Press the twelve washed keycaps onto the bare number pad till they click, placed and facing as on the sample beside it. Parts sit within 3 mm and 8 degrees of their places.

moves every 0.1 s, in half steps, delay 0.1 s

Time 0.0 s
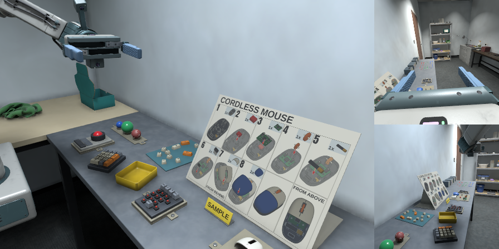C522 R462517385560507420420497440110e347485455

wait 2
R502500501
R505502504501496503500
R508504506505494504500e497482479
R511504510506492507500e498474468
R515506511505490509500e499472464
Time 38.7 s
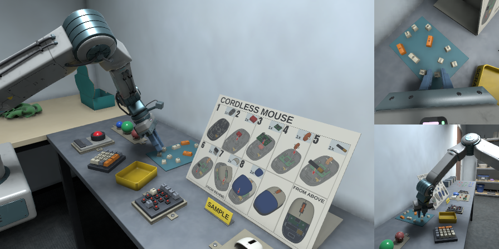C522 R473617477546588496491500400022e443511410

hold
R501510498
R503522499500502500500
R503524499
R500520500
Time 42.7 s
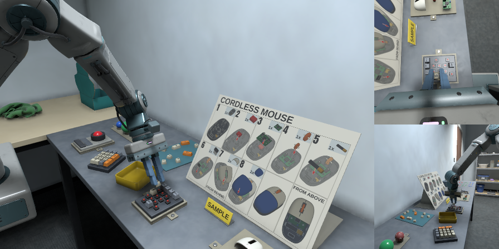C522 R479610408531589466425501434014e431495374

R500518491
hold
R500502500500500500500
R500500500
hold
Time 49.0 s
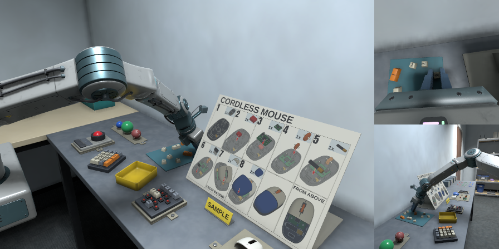C522 R513622479540586530560500420015e453529393

R500500500500500500497
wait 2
R500498500500500500496
R500484500500500500509
R500470500
R500470500
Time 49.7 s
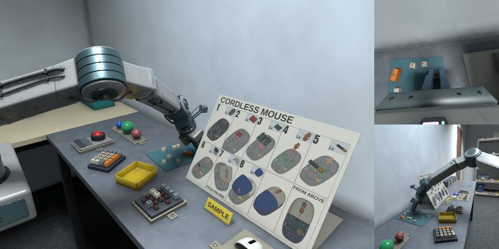C522 R513621479540586530560500420014e452528393

R500482500
hold
R500498500
hold
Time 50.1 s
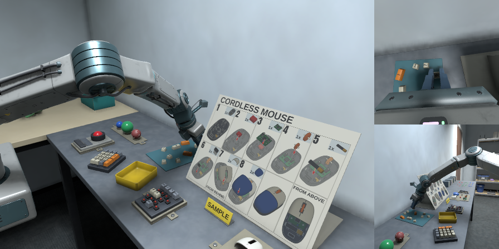C522 R513616479540586530560500420014e452526392

hold
R492484494500506500500e496488489
R481468484500512500500e487466485
R462460469500522500500e476442484
R445466456500532500500e468430487
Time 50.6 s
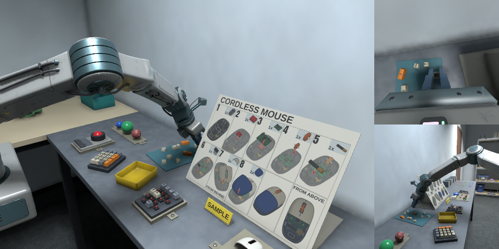C522 R511613478542586528557500418014e451523391

R433470441500542500500e462424486
R429476426500550500500e460428486
R430482418500554500500e462436486
R437488414499554502500e464448487
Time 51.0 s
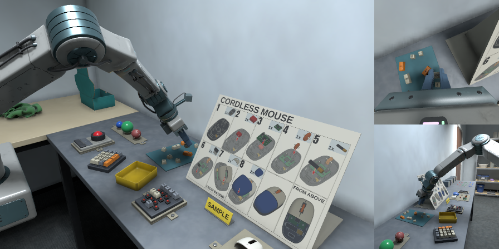C522 R498607466548586516531500405014e443508388

R445492410499556502500e467456485
R453494404499556502500e472464484
R461498401497556501500e475470482
R467502398499556502500e478478481
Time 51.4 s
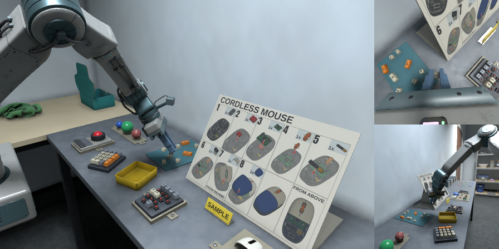C522 R486604448551586497493501400014e436498384

R476506396499556502500e483482476
R484508393499556502500e486488473
R492514390499556502500e492496470
R501516392500552500500e496504467
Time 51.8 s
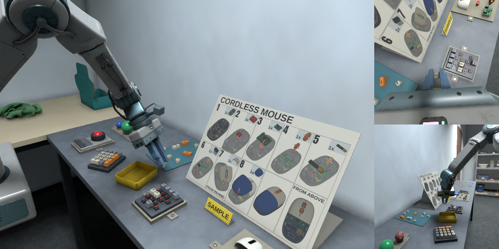C522 R480606424544586475450501413014e432494378

R505520405498544499500e501510470
R507524424498536499500
R506526450500524500500
R505522471500514500500
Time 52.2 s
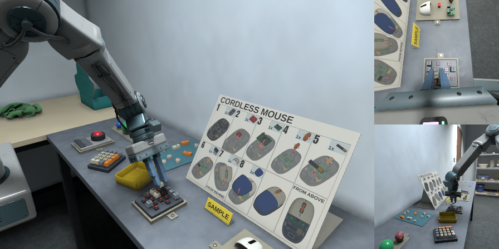C522 R481610405535586463426501433014e432496373

R502514487
R501508498
hold
hold
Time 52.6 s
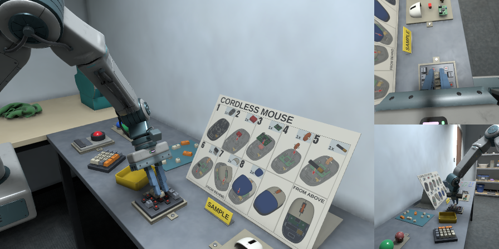C522 R482613403533586462424501435014e433498372

hold
R500506500500500500507
R498514499499500502504
R500516500
R499514502
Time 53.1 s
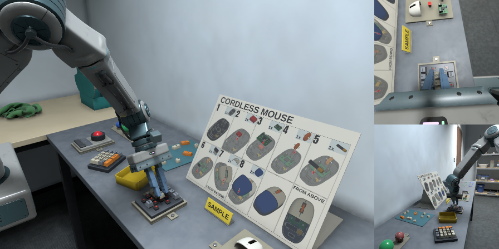C522 R482615403533586462424500436014e434499373

R499514502
R500516500
R500520500
R500526500
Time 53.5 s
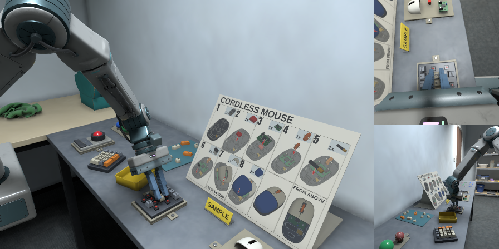C522 R482617403533586461424500435014e436500373

R500526500502500501500
hold
hold
R500512500
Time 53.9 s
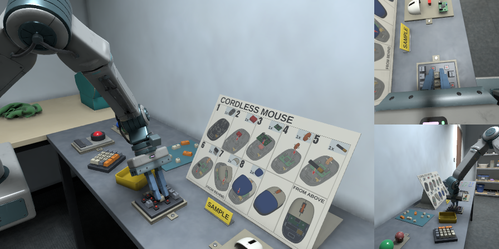C522 R481617403534585461424501435014e436501374

R500502500
R500500500
R500500500502500501510e502502492
R500500500500500500508e502504492
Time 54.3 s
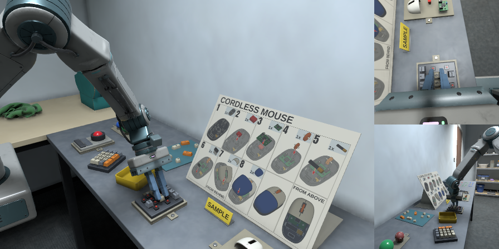C522 R482617403533586461424500435014e436500373

hold
hold
R500494500
R501478503500498500500
